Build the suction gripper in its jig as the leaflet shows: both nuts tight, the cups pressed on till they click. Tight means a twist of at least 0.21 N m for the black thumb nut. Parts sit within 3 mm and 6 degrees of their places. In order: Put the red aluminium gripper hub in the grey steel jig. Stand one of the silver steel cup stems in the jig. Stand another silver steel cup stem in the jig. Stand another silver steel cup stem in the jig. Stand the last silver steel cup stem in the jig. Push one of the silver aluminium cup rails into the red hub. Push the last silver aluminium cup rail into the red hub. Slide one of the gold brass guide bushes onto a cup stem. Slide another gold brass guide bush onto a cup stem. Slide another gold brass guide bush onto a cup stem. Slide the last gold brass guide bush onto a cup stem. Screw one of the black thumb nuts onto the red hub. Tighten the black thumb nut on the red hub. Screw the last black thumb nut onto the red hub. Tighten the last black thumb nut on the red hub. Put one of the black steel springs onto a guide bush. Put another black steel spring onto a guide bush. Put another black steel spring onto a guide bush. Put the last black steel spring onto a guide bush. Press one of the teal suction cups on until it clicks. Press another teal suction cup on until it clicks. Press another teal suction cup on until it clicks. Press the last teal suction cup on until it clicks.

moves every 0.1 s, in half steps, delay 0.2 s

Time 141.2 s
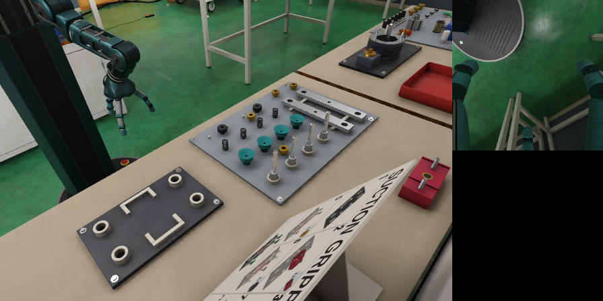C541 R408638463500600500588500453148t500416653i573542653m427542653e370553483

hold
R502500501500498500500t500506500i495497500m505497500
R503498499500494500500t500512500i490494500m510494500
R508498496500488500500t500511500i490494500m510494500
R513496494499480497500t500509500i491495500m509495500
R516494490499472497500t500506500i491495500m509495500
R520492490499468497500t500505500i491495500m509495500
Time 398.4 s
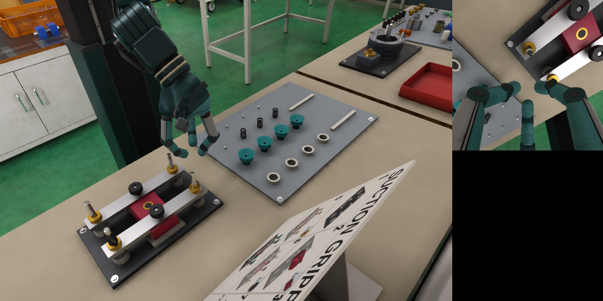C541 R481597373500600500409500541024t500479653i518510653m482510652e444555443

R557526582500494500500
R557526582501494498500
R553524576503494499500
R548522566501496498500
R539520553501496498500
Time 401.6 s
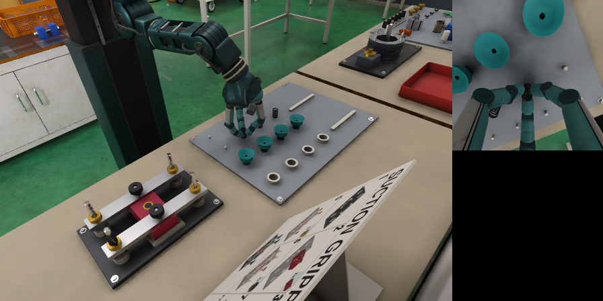C541 R505616408500600500406500533011t500486652i511507652m488507652e436555455

R499464497
R494442494
R479428480
R460424462
R442434445
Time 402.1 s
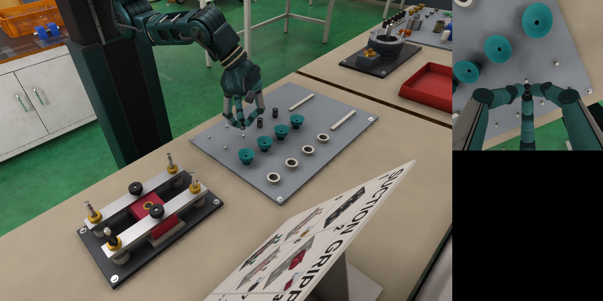C541 R503604406501600500406501533011t500486652i511507652m488507652e437555455

R431452433501500503500
R424466424
R422478424
R422486424
R420490423499502502500
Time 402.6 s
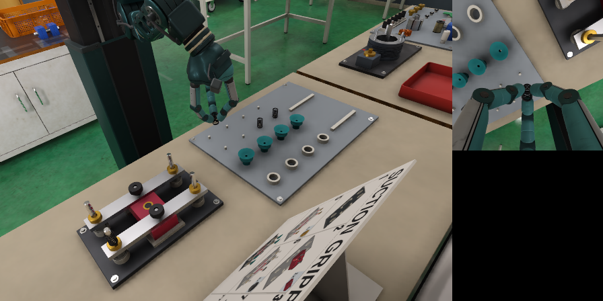C541 R484591388501600500406501533011t500486652i511507652m488507652e441555450

R418492423
R418494423
R420494423
R421492421
R422492424
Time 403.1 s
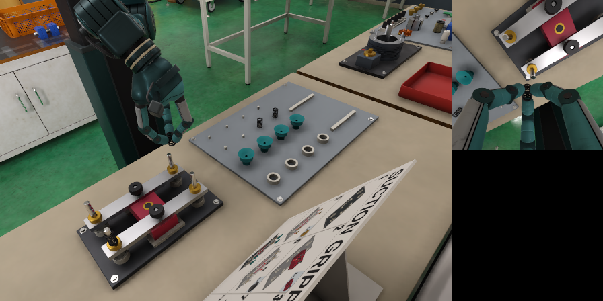C541 R462589367500600500406500534011t500486652i511507652m488507652e441554435

R420494423499502502500
R423496426
R428496432
R437496441
R450498452
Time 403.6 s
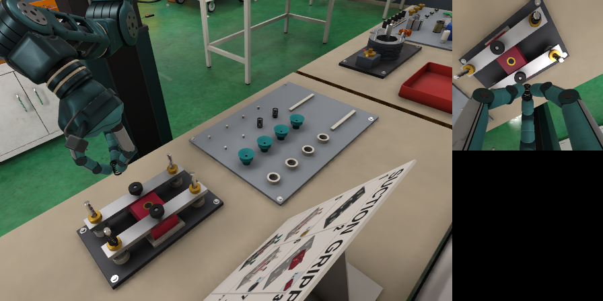C541 R440588346500600500406500535011t500486652i511507652m488507652e434547415

R465502465
R477504480
R489504490
hold
hold
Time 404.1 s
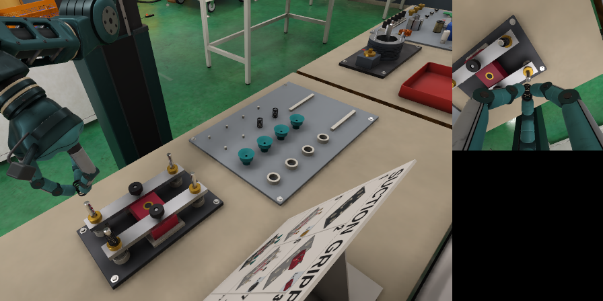C541 R431588338500600500406500535011t500486652i511507652m488507652e430542407

hold
R501512498
R501522498
R503520499
R503514499
R500512500
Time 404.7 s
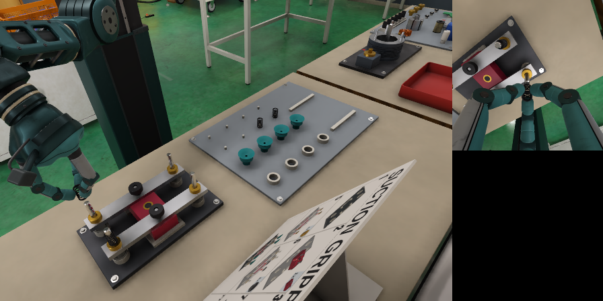C541 R431591337500600500406500535011t500486652i511507652m488507652e430542407

R500514500
R500520500
R500526500
R500530500
R500532500i491494495m509493495
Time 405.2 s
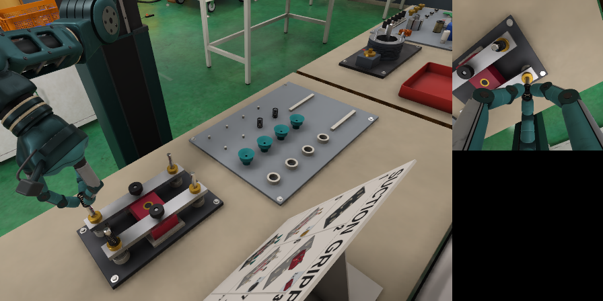C541 R432596337500600500406500535011t500486652i511507652m488507652e430542408

R500528500i491494495m509493495
R500520500i491494495m509493495
Ri491494495m509493495
R500502500i491494495m509493495
Ri491494495m509493495
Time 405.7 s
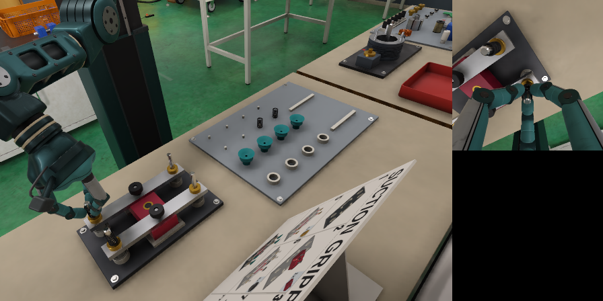C541 R432603337500600500406500535011t500486652i511507652m488507652e430542408

Ri491494495m509493495
Rt500506497i493495496m507495496
Rt500502499i498498499m502498499
Rt500499500i501500500m499500500
Rt500499500i501501500m499501500
Rt500498500i501501500m499501500
Rt500498500i502501500m498501500
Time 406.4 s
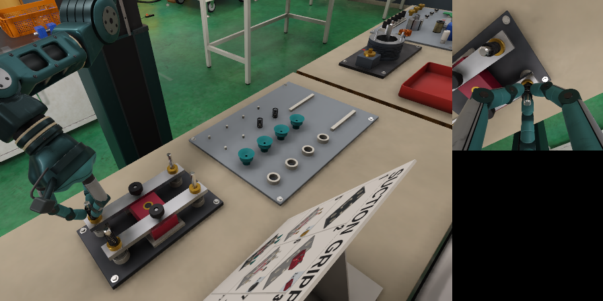C541 R432603337500600500406500535015t500484652i513507652m486508652e430542408

Rt500496500i503502500m497502500
Rt500497500i504502500
hold
Rt500499500i502501500
hold
Rt500499500
Rm499500500
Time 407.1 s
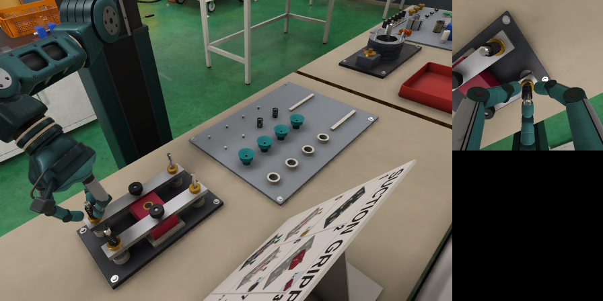C541 R432603337500600500406500535024t500479652i517510652m482510652e430542408

hold
Ri501500500
R499498502
R499490502
R500476500
R502456501
R507442504
R529442526
R553450551501496498500
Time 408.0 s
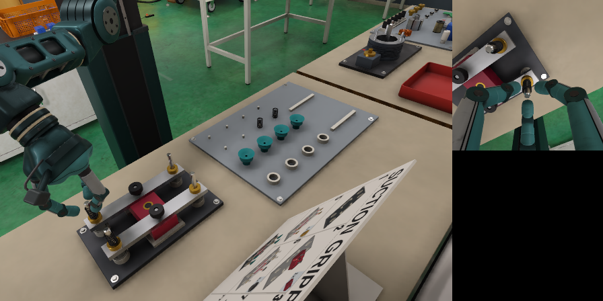C541 R432596337500600500406500535025t500479652i518510652m482510652e430543408

R569472567501494498500
R577492574502494501500
R579504574502494501500
R577510574
R577516574501496498500
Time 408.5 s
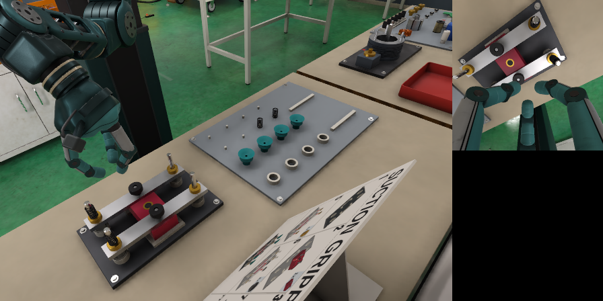C541 R448587353500600499405500531025t500479652i518510652m482510652e438550423

R577518574501494498500
R577518574502494501500
R577518574502494501500
R577518574501494498500
R575518573501494498500
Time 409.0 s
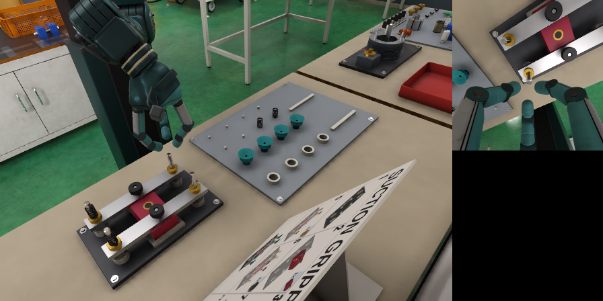C541 R469591373499600500404499526025t500479652i518510652m482510652e442555441

R576518571501494498500
R576518571501494498500
R577518574501494498500
R577520574501494498500
R576522571501494498500
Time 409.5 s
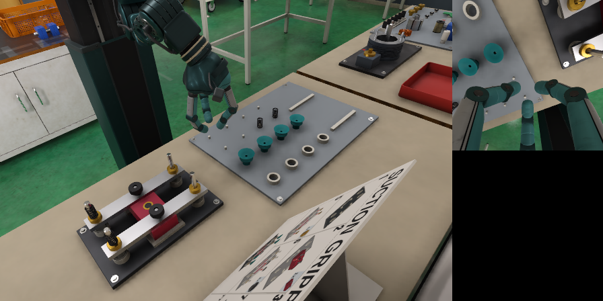C541 R491596394499600500402499521025t500479652i518510652m482510652e440555452

R574522569501496498500
R569526565501496498500
R561528558501496498500
R550528546501496498500
R536526533
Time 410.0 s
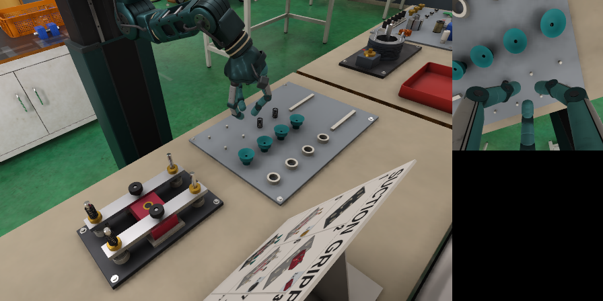C541 R510603413499600500401499516025t500479652i518510652m482510652e440556452

R521522520
R510516509
R501508503
hold
R500500500
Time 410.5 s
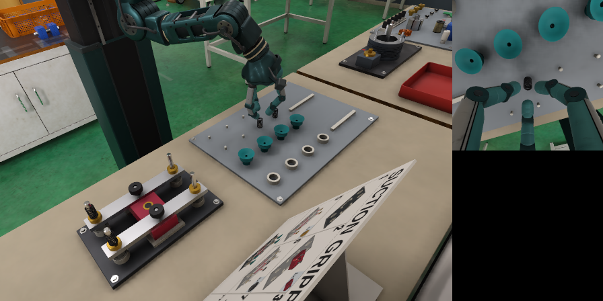C541 R518609419500600500401500515025t500479652i518510652m482510652e441555452

hold
R500502500
R500508500
R497518501
R497524501
R500528500
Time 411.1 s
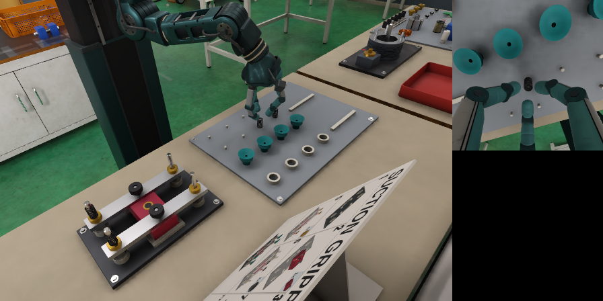C541 R518610419500600500401500515025t500479652i518510652m482510652e441555452

R500522500
R500512500
R500506500
hold
hold
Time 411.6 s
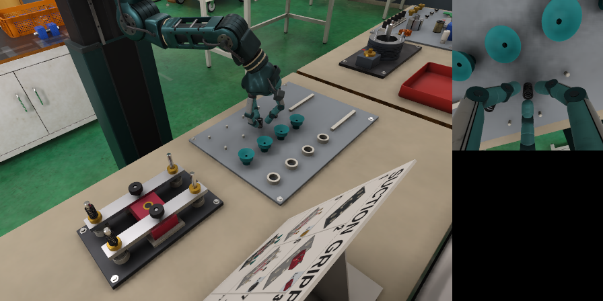C541 R517616420500600500401500515025t500479652i518510652m482510652e441555452

Rt500502500i498499500m502499500
Rt500504500i496498500m504498500
Ri496498500
Rt500504500i496497500m504498500
Rt500504500i495497500m504498500
Rt500504500m504498500
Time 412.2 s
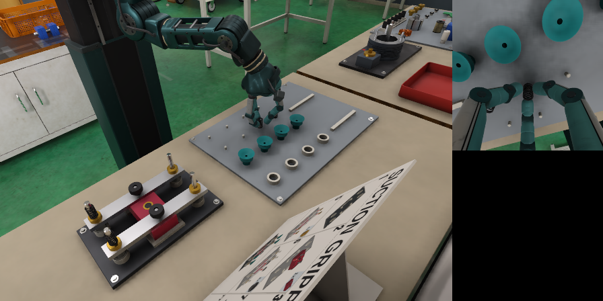C541 R517616420500600500401500515016t500484652i514508653m486508652e441555452

Rt500501499i497498498m503498498
Rt500504497i493496495m507496495
Rt500507496i489494493m511494493
Ri490494494
R500498500m509494495
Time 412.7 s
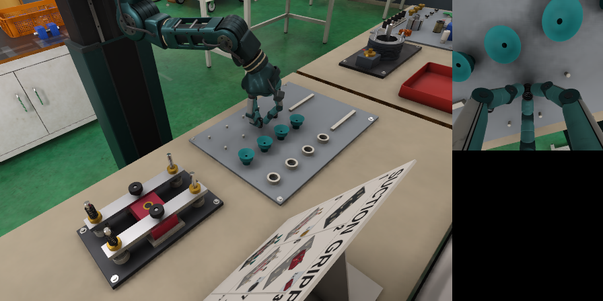C541 R517616420500600500401500515012t500486651i512507652m488507652e441555452

R500490500i491495495
R499478497
R493460489500498500500
R485448476
R470448450
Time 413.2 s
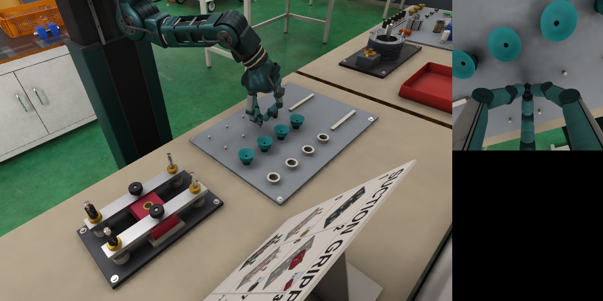C541 R517611419500600500401500514011t500486651i512507652m488507652e441555452

R457454427
R450462416
R449466412
R449470412
R449474412
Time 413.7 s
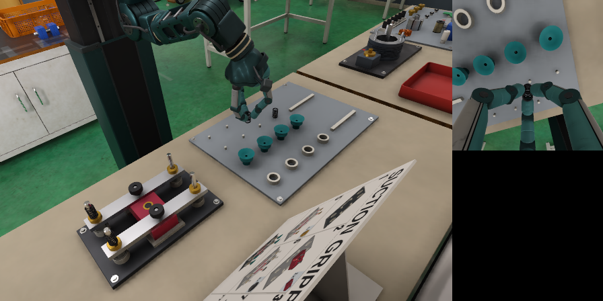C541 R505599399501600500401501514011t500486651i512507652m488507652e443555449

R447478413
R447478413499498502500
R447476411
R447478411
R452480417
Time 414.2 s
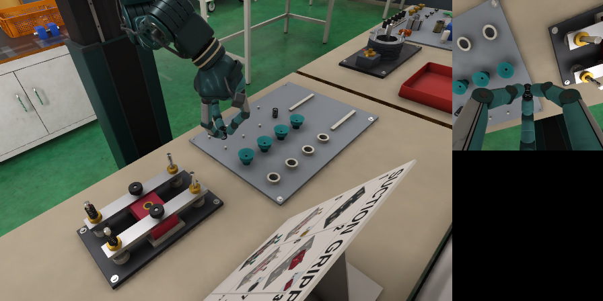C541 R491592375501600500401500513011t500486651i512507652m488507652e448553435

R457482427
R463488439
R471492455
R483496469
R491502482
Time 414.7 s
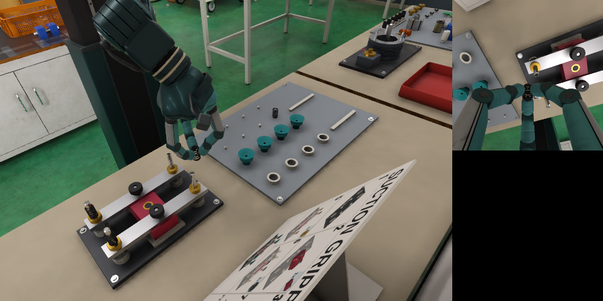C541 R479588356500600500401500513011t500486651i512507652m488507652e447549420

hold
R498500499
hold
hold
R502512501
R503522499
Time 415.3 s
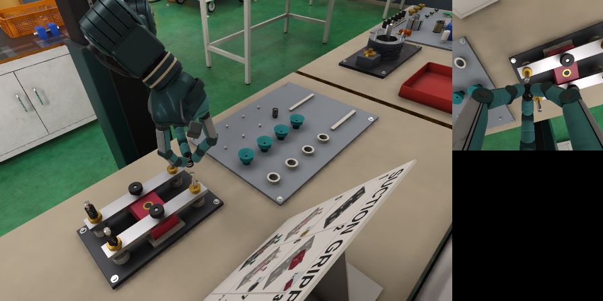C541 R478588354500600500401500513011t500486651i512507652m488507652e447548418

R503522499
R500516500
R500512500
R500514500
R500520500
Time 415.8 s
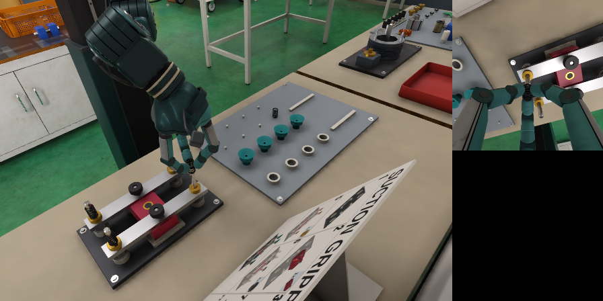C541 R478593354500600500401500513011t500486651i512507652m488507652e447549419

R500526500
R500530500
R500532500
R500526500
R500518500
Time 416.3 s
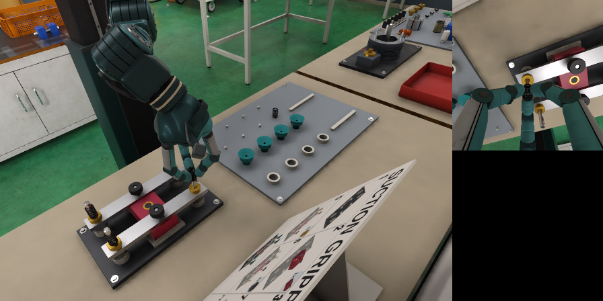C541 R478600354500600500401500513011t500486651i512507652m488507652e447549420

R499510502
hold
R500500500m509493495
hold
Rt500505498i493496497m507495496
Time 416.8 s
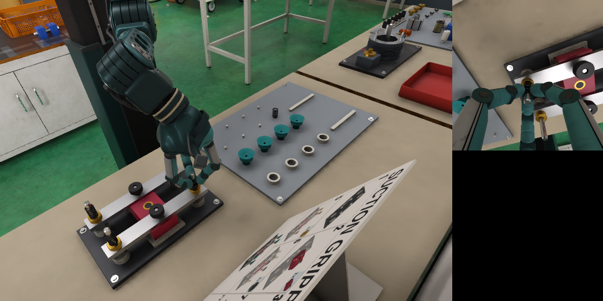C541 R478603354500600500401500513011t500486651i512507652m488507652e447549420

Rt500502499i498499499m502498499
Rt500499500i501500500m499500500
Rt500499500m499501500
Rt500498500i501501500m499501500
Rt500498500i502501500m498501500
Rt500497500i503502500m498501500
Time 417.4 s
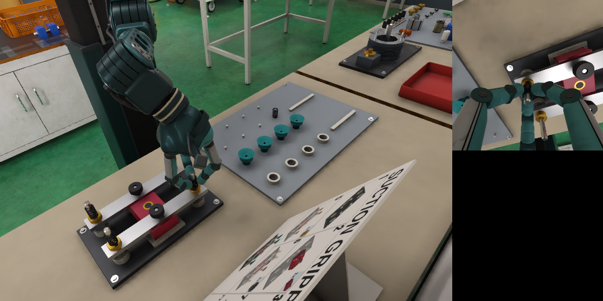C541 R478603354500600500401500513015t500484652i513508652m486508652e447549420

Ri503502500m498501500
Rt500498500i503502500m498501500
Rt500498500m498501500
hold
Rt500499500
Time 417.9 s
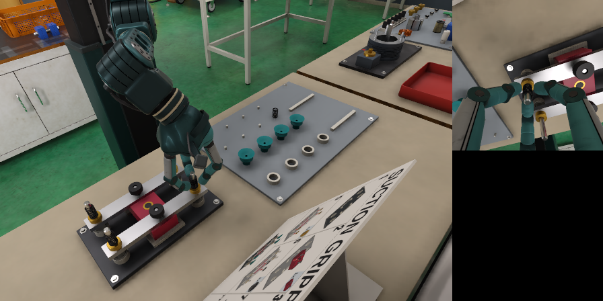C541 R478603354500600500401500513024t500480652i518510652m483510652e447549420

Rt500499501
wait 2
R500490500
R500478500
R502460501
R506448508
R522456535500498500500
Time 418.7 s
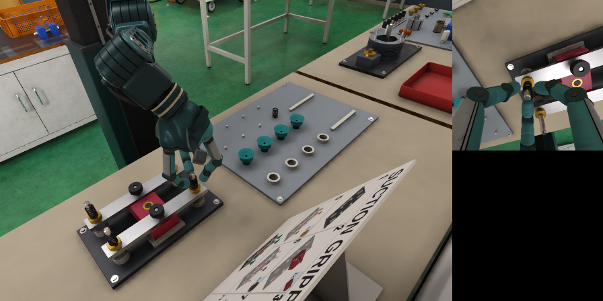C541 R478598354500600500401500513025t500479653i518510652m482510652e447549420

R541476562500496500500
R554494579502494501500
R556506586
R556514586500496500500
R557518584500494500500
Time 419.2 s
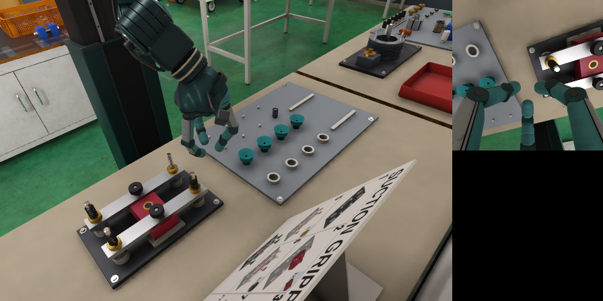C541 R489592370500600500400500510025t500479653i518510652m482510652e448552431

R555520581
R555520581501496498500
R555520583501494498500
R555520583
R557522584501496498500
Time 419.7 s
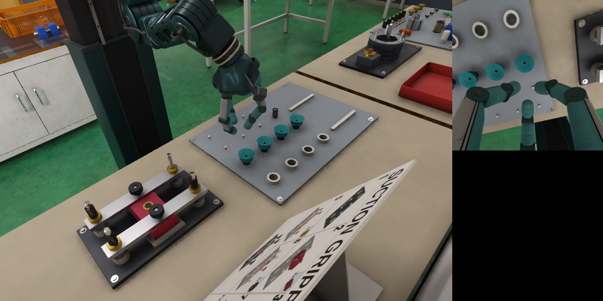C541 R505598393499600500400499505025t500479653i518510652m482510652e447555444

R557522584501494498500
R555522583
R553522581501496498500
R550520573501496498500
R544520565501496498500
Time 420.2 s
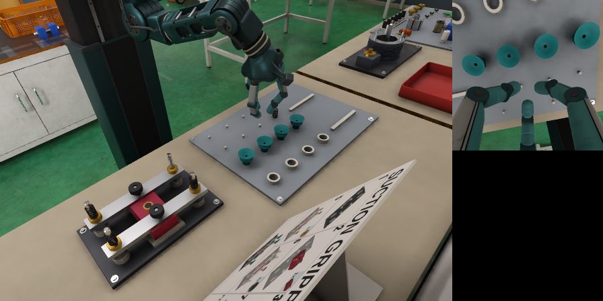C541 R520604417500600499400500501025t500479653i518510652m482510652e446555449

R535518554503496499500
R527514540
R517512525
R510510514500498500500
R504504508
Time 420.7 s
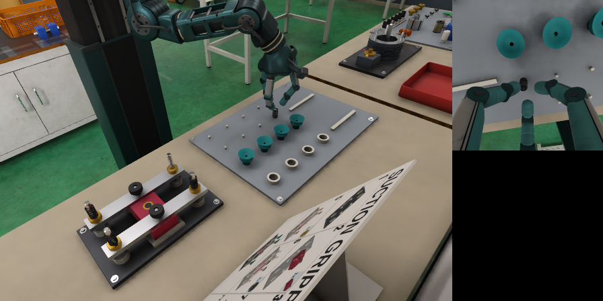C541 R529608430500600500400500498025t500479653i518510652m482510652e449555449

R501500503
hold
hold
R498508499
R497518501
R497526501
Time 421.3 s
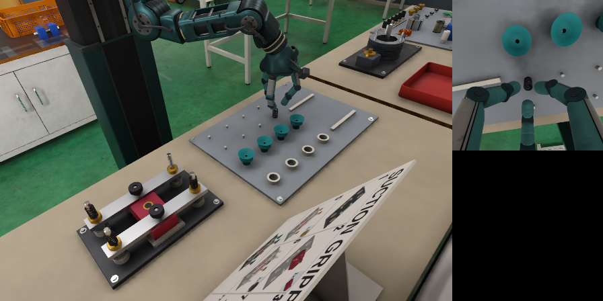C541 R529610431500600500400500497025t500479653i518510652m482510652e449555449

R500528500
R500522500
R500512500
hold
hold
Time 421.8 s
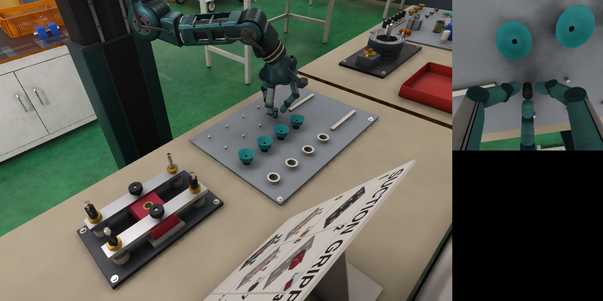C541 R529616431500600500400500497025t500479653i518510652m482510652e449555450

hold
Rt500505500i496498500m504498500
hold
Rt500505500i496498500
Rt500505500i496498500m504498500
Ri496498500m504498500
Rt500502499i498499499m501499499
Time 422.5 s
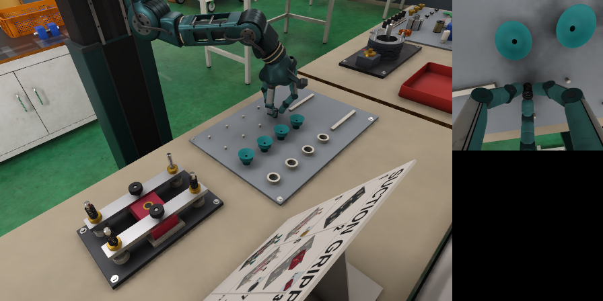C541 R529616431500600500400500497016t500485653i514508652m486508652e449555450

Rt500504497i494497496m505497496
R500502500t500507495i490495494m509495494
R500496500t500508496i490494494m510494495
R500484500
R494468494
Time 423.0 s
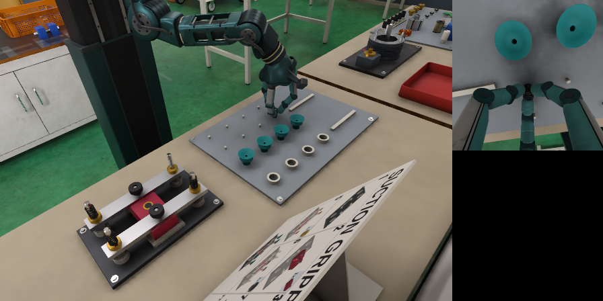C541 R529615431500600500400500497011t500487651i512507652m488507651e449555450

R484452484500502500500
R468448468500504500500
R445454448500506500500
R431462435500508500500
R426468429500508500500
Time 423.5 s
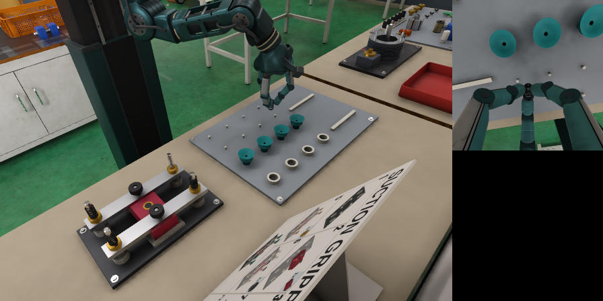C541 R522604424500600500400500500011t500487652i512507652m488507652e444555450

R426472429499508502500
R425476427499508502500
R425478427499508502500
R425480427499508502500
R423480426499508502500
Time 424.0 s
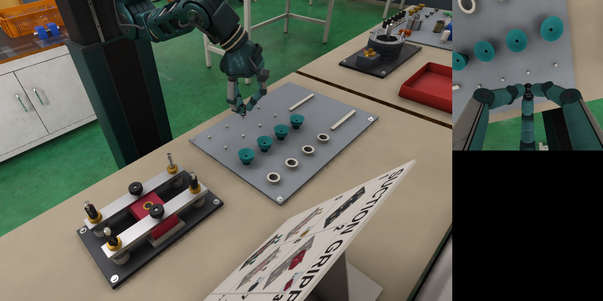C541 R501596404501600500400501508011t500487652i512507652m488507652e440556452

R424480424499508502500
R424480424499508502500
R424480424499508502500
R427482428499508502500
R431486433499506502500
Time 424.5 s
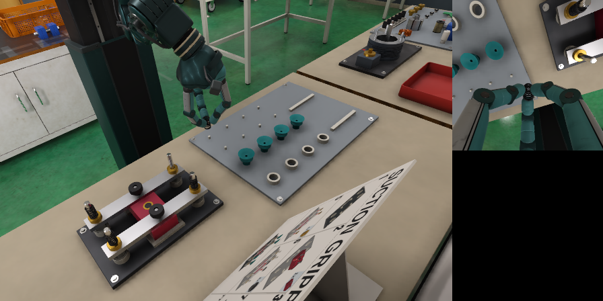C541 R480590384501600500401501516011t500487652i512507652m488507652e442555446

R443488443501506503500
R454492455
R466496468499504502500
R479500480
R490502491
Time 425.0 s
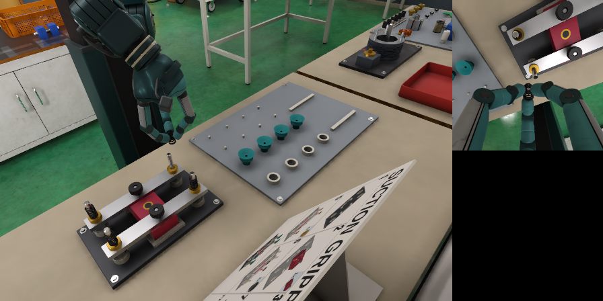C541 R466588370501600500402500521011t500487652i512507652m488507652e442554435

hold
hold
R500500500
hold
R501506498
R503516499
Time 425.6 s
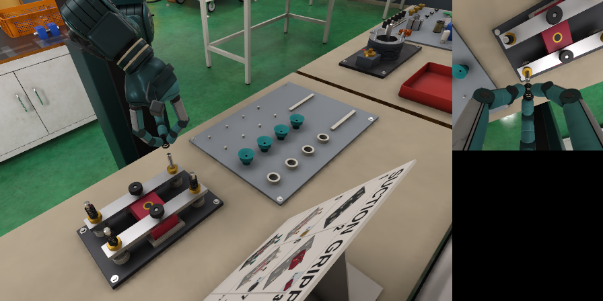C541 R464588369500600500402500521011t500487652i512507652m488507652e442553434

R503520499
R502518501
R503514499
R500514500
R500516500
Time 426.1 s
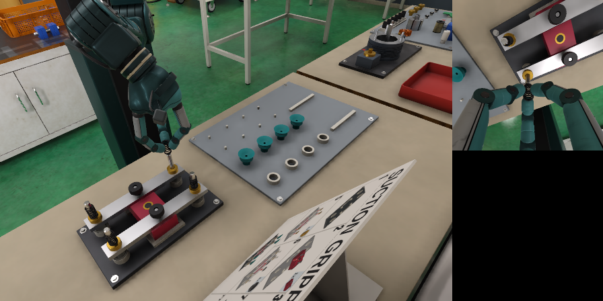C541 R465592368500600500402500521011t500487652i512507652m488507652e442554435

R500522500
R500530500
R500532500
R499530502
R500524500
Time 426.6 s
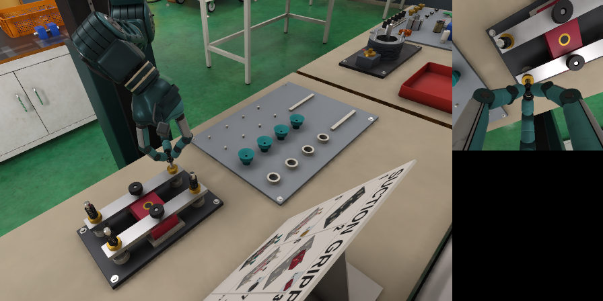C541 R465599368500600500402500521011t500487652i512507652m488507652e441554436

R500514500
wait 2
R500500500
hold
Rt500503499i495497498m505497498
Rt500499500i499500500m501500500
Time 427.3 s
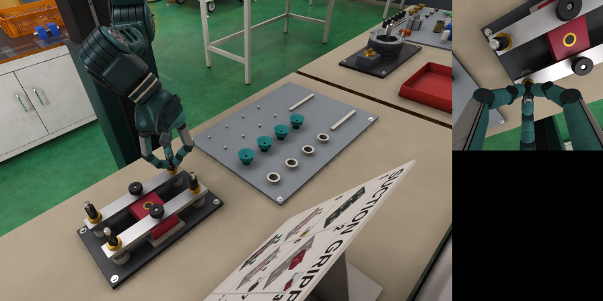C541 R465603368500600500402500521011t500487652i512507652m488507652e441554437

Ri501500500m499500500
Rt500499500i501501500m499501500
Rt500498499i502501499m498501499
Rt500497500i502501500m498501500
Rt500497500i503502500m497502500
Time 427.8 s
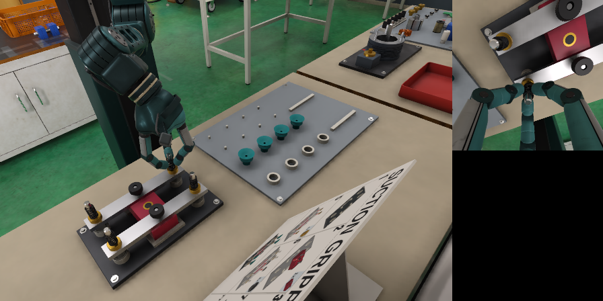C541 R465603368500600500402500521016t500485652i514508652m486508652e441554437

Rt500497500
Rt500497500
hold
Rt500499501i501501501m499501501
hold
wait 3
